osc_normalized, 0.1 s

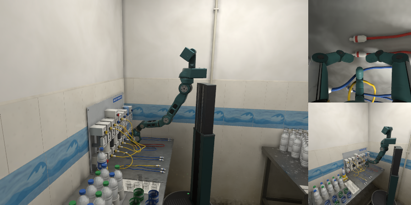R 506 -288 35, 17 -3 -98, -67 73 -14, 31, tips 0 -24 137, 21 12 136, -20 12 137. Base. Camera 712 1593 849, -21 -96 -20, -98 21 1

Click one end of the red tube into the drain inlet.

[-0.001, -0.007, -0.050, 0.000, 0.000, 0.000, 0.58, 0.000, 0.000, 0.000, 0.000, 0.000, 0.000, 0.000, 0.000, 0.000, 0.000, 0.000, 0.000]
